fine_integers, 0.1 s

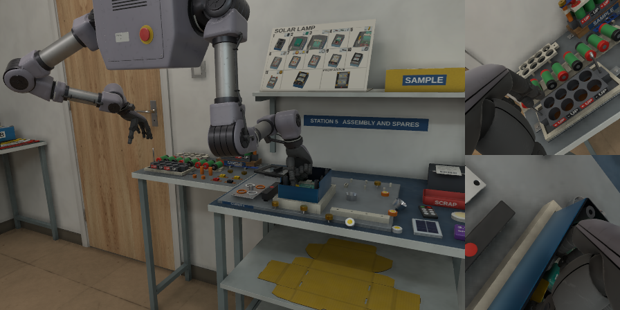R 280 -337 61, -43 -17 -89, 90 -4 -43, 15, tips 15 26 124, 22 67 126, 5 44 68, -11 40 60, -27 37 55. L 275 360 178, 0 0 -100, -100 0 0, 96, tips 15 12 123, 26 -105 124, 5 -106 125, -16 -106 122, -40 -102 103. Base. Camera -825 -715 451, 85 48 -23, 48 -87 -3
28011,-33683,6126,-20385,-20319,6488,1452,1451,2599,12408,2227,6720,12554,500,4382,6774,-1142,4005,6038,-2710,3740,5450,27452,35995,17826,22215,-22214,0,9600,1504,1200,12308,2592,-10544,12443,500,-10621,12530,-1612,-10636,12167,-3973,-10203,10318,0,0,0

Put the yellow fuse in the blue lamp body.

28017,-33681,6224,-20383,-20321,6485,0,1551,3549,12208,2127,5871,12354,500,4382,6555,-1141,4009,5829,-2710,3845,5279,27453,35977,17820,22217,-22209,-1,9600,1500,1194,12310,2591,-10540,12445,500,-10616,12531,-1612,-10635,12168,-3972,-10201,10319,17,1,0
